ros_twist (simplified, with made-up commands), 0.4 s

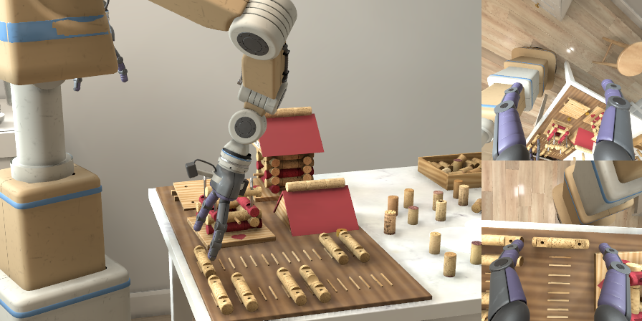R 190 -318 70, -33 16 -93, 39 92 2, 126, tips 0 -71 146, 0 71 147. L 299 301 270, 0 0 -100, 98 17 0, 126, tips 0 75 146, 0 -74 147. Base. Camera -611 -1517 658, 57 77 -29, 80 -60 -1

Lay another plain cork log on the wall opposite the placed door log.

right_twist: {linear: {x: -0.003, y: -0.001, z: -0.007}, angular: {x: -0.02, y: 0.03, z: -0.01}}
right_gripper: {position: 0.126}
right_thumb: {thumb_x: 0.000, thumb_y: 0.000, thumb_z: 0.000}
right_index: {index_x: 0.000, index_y: 0.000, index_z: 0.000}
left_twist: {linear: {x: 0.000, y: 0.000, z: 0.000}, angular: {x: 0.00, y: 0.00, z: 0.00}}
left_gripper: {position: 0.126}
left_thumb: {thumb_x: 0.000, thumb_y: 0.000, thumb_z: 0.000}
left_index: {index_x: 0.000, index_y: 0.000, index_z: 0.000}
cmd_vel: {linear: {x: 0.000, y: 0.000}, angular: {z: 0.000}}
